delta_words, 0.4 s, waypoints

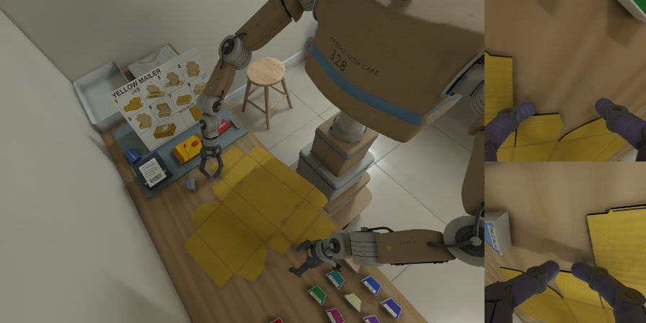R -236 924 441, -11 82 -56, 84 37 38, 11, tips 0 -14 146, 0 14 146. L 82 919 102, -48 88 -4, -42 -27 -87, 60, tips 0 39 146, 0 -38 147. Base. Camera 950, -10 88 47, 99 11 0

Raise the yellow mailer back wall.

R right 19 down 7 away 19 cw 2 close 1i500500500 L right 7 down 7 away 6 tipaway 0 open 1t500500500i500499500 B500500500
